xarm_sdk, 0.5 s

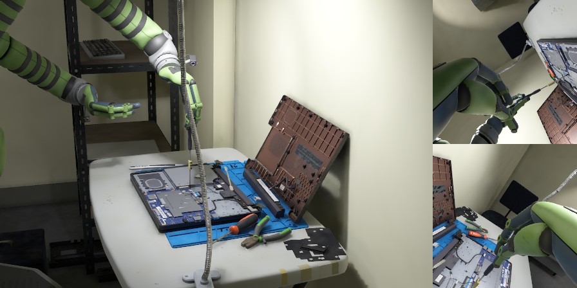R 651 -335 193, 6 -35 -93, 15 -92 36, 1, tips 17 33 147, 24 48 142, 6 50 141. L 532 -168 200, 90 -43 0, 43 90 1, 26, tips 15 -20 147, 23 -62 144, 7 -62 144. Camera 354 -1687 597, 25 92 -31, 97 -26 0
right.set_servo_cartesian([650.5, -335.2, 192.9, 159.0, 0.2, 9.3])
right.set_gripper_position(7)
right.move_thumb(17.2, 33.2, 146.5)
right.move_index(24.2, 48.2, 141.8)
right.move_middle(5.7, 50.0, 141.0)
left.set_servo_cartesian([531.9, -167.9, 200.4, 100.8, 89.6, 75.2])
left.set_gripper_position(191)
left.move_thumb(15.0, -20.4, 146.6)
left.move_index(22.7, -61.7, 143.9)
left.move_middle(6.7, -62.1, 143.8)

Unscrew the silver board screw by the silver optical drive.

right.set_servo_cartesian([646.9, -336.2, 186.8, 159.2, 0.4, 34.7])
right.set_gripper_position(0)
right.move_thumb(17.4, 47.2, 145.3)
right.move_index(21.0, 37.9, 136.8)
right.move_middle(5.7, 43.2, 138.0)
left.set_servo_cartesian([531.9, -168.2, 200.5, 104.5, 89.6, 78.9])
left.set_gripper_position(192)
left.move_thumb(15.2, -19.7, 146.3)
left.move_middle(6.6, -61.6, 143.8)
